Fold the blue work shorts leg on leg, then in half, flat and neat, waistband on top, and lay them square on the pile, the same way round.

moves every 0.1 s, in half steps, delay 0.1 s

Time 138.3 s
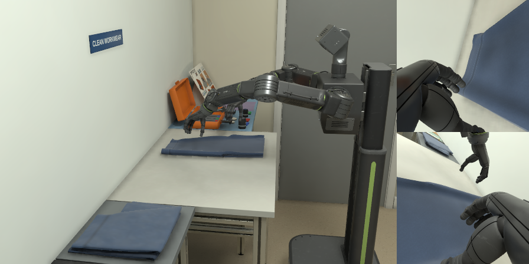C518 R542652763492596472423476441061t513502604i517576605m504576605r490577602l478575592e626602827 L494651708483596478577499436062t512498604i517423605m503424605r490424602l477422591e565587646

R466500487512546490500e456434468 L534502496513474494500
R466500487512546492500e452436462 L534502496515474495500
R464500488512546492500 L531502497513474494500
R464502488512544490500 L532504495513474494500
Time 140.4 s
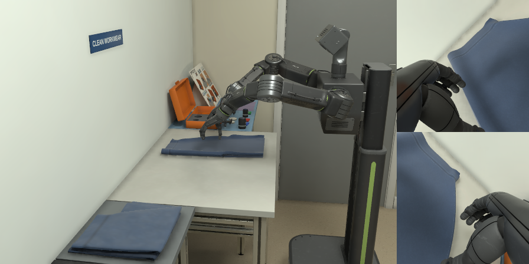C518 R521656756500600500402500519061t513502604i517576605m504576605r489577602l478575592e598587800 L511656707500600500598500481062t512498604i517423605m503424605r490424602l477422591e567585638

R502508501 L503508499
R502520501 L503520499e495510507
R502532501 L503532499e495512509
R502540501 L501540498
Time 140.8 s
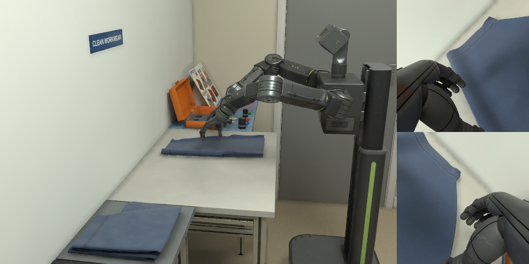C518 R520659757500600500402500519061t513502604i517576605m504576605r489577602l478575592e597588800 L511659707500600500598500481062t512498604i517423605m503424605r490424602l477422591e566586639

R502544501 L501544498
R504548501 L501548496
R504548501 L503548497
R503546503 L503546499
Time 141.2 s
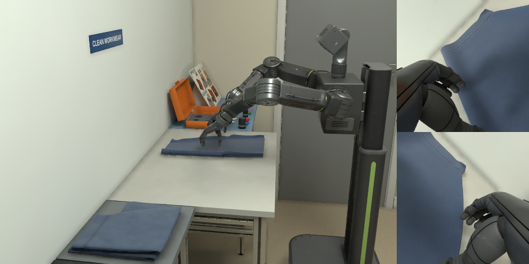C518 R521666757500600500402500519061t513502604i517576605m504576605r489577602l478575592e596593800 L511666706500600500598500481062t512498604i517423605m503424605r490424602l477422591e565590640

R501542503 L503542499
R504536501e490520492 L503536499
R502528501e493512491 L503528499e494532500
R503522499 L503522499e495534496
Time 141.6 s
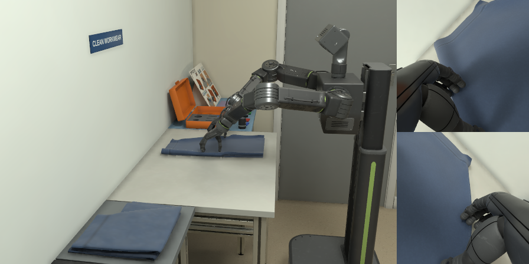C518 R521673757500600500402500519061t513502604i517576605m504576605r489577602l478575592e595596799 L511673706500600500598500481062t512498604i517423605m503424605r490423602l477422591e564594640

R503514499 L501514498
R503510499 L501512498
R502508501 L503510499
R502508501
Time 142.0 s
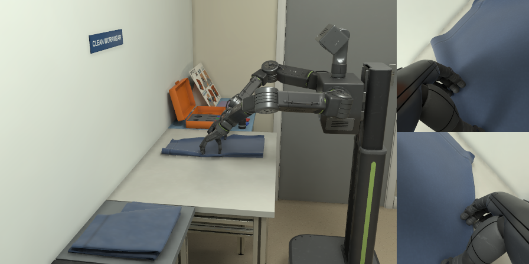C518 R521675757500600500402500519061t513502604i517576605m504576605r489577602l478575592e594597799 L511674706500600500598500481062t512498604i517423605m503424605r490423602l477422591e564597640

Rm499501500 L503506499
hold
Rm499502500
hold
Rm499502500
Lt501500500
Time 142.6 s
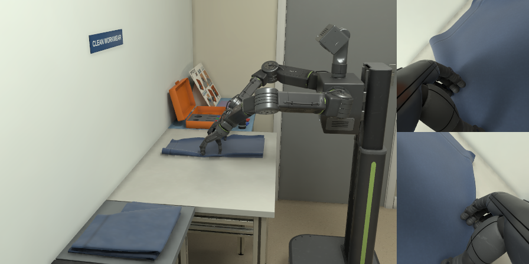C518 R521675757500600500402500519061t512502604i517576605m503576605r489577602l477575592e594597799 L511675706500600500598500481062t513498604i518423605m503423605r489423602l477422591e564598640

Rt500504500i501496500m500498500r500497500l499498500 Lt501497500i500503500m500503500r500503500l500506501
R502502501501500503500t500506500i501493500m500495500r500495500l499496500 L500502500t500495500i500505500m500505500r500505500l500508501
Rr500495500l499496500 L500504500t500495500r500505500l500508501
R502502501501500503500t500506500i500493500m500495500r500495500l500499499 Lt500495500i500505500m500505500r500505500l500506500
R503502499501500503500t500506500i500494500m500495500r500495500l500502498 Lt500495500i500505500m500505500r500505500l500505500
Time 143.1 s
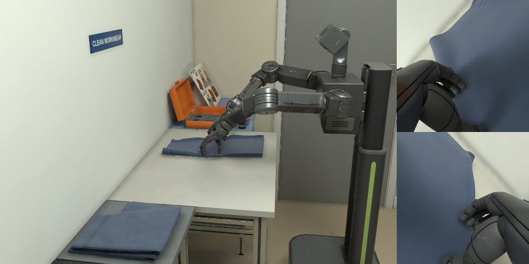C518 R521675757499600500402499519051t512506604i518569605m504571605r490571602l478568594e594597799 L511675706500600500598500481054t513494604i518428605m503428605r490429602l477432592e563598640

Rt500506500i500494500m500495500r500495500l499503498 Lt500495500i500505500m500505500r500505500l500505500
Rt500506500i500495500m500495500r500495500l499508498 Lt500495500i500505500m500505500r500505500l500505500
Rt500506500i500495500m500495500r500495500 Lt500495500i500505500m500505500r500505500l500505500
Ri500495500m500495500r500495500 Lt500495500i500505500m500505500r500505500l500505500
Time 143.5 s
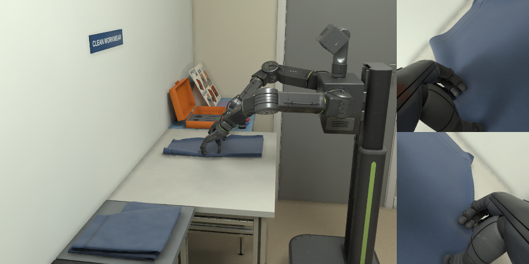C518 R521675757498600500402498519044t512509604i518564605m504566605r490566602l477573592e594597799 L511675706500600500598500481047t513492604i518432605m503432605r490434602l477437592e563598640

Rt501505500m500496500r500495500 Lt500495500i500505500m500505500r500505500l500505500
R502504501t501506500i500496500m500496500r500495500 Lt500495500i500505500m500505500r500505500l500505500
Ri500496500m500496500r500495500 Lt500495500i500505500m500505500r500505500l500505500
Ri500496500m500496500r500495500 Lt500495500i500505500m500505500r500505500l500505500
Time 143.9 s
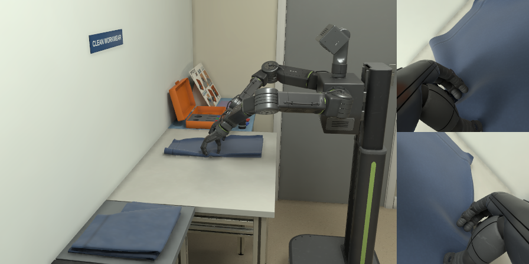C518 R521675757498600500402498519037t512511604i518560605m504562605r490560602l477575592e594597799 L511675706500600500598500481040t512489604i518436605m503437605r490440602l477443592e563598640

Rt500505500i500496500m500496500r500495500 Lt500495500i500506500m500505500r500505500l500505500
Rt500505500i500496500m500496500r500495500 Lt500494500i500506500m500505500r500505500l500505500
Rt500505500i500496500m500496500r500495500 Lt500494500i500506500m500505500r500505500l500505500
Rt500505500i500496500m500496500r500495500 Lt500494500i500506500m500505500r500505500l500505500
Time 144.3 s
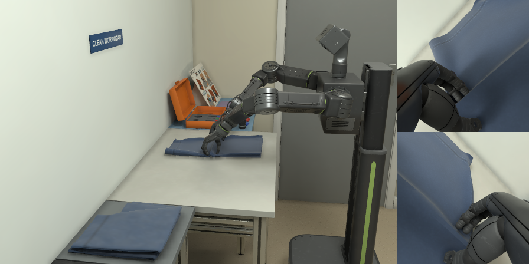C518 R521675757498600500402498519031t512513604i518556605m504557605r489555602l477575592e594597799 L511675706500600500598500481031t512486605i518441606m503442605r490446602l476449592e563598640

Rt500506500i500496500m500496500r500494500 Lt500494500i500506500m500505500r500505500l500505500
Ri500495500m500496500r500494500 Lt500493500i500507500m500505500r500505500l500505500
Rt500506500i500495500m500495500r500494500 Lt500492500i500507500m500505500r500505500l501505500
Rt500506500i500495500r500494499 Lt500492499i500508499m500505500r500505500l501506500
